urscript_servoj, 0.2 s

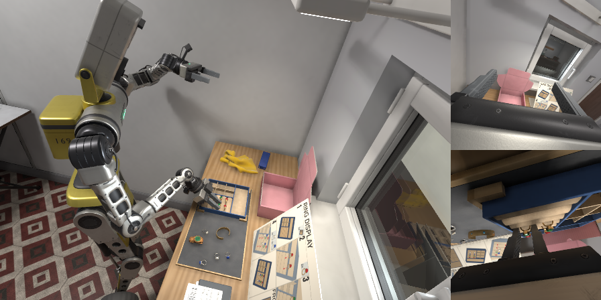R joints 10 8 -42 98 -33 -78 66, 476 -119 43, 71 -29 -64, 38 93 0, 22. L joints 63 64 -31 138 53 -53 -127, 449 148 530, 85 -52 -7, -51 -85 14, 110. Torso joints 466. Base. Camera 253 -822 903, 24 77 -60, 97 -21 12
servoj([0.1723, 0.1409, -0.7300, 1.7022, -0.5692, -1.3594, 1.1563]) # right
rq_move(204) # right
servoj([1.1000, 1.1126, -0.5473, 2.4055, 0.9167, -0.9244, -2.2142]) # left
rq_move(0) # left
set_torso([0.466])
set_base([0.000, 0.000, 0.0000])

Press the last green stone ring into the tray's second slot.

servoj([0.1731, 0.1413, -0.7277, 1.7084, -0.5648, -1.3636, 1.1507]) # right
rq_move(192) # right
set_base([0.000, 0.000, 0.0003])
